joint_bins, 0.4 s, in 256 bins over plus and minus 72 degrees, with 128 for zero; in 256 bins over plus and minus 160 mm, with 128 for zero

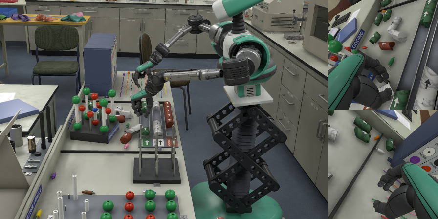R joints 117 64 -123 121 -129 56 -107, 503 -219 888, 0 0 -100, 100 -2 0, 28, tips 15 25 124, 24 68 126, 6 69 125, -9 41 66, -21 39 59. L joints 114 73 -119 112 93 -39 -6, 499 243 895, 1 0 -100, -75 66 0, 19, tips 16 -31 123, 23 -65 125, 6 -65 124, -10 -42 58, -22 -41 53. Torso joints 234. Base. Camera 492 1932 1562, -5 -93 -36, -100 4 3

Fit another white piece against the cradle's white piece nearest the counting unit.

128 128 128 128 128 128 128 75 128 128 128 128 128 128 128 128 128 128 128 128 128 128 128 122 121 134 125 147 124 96 77 128 132 129 128 126 128 128 126 129 128 129 131 128 129 130 128 128 128 128
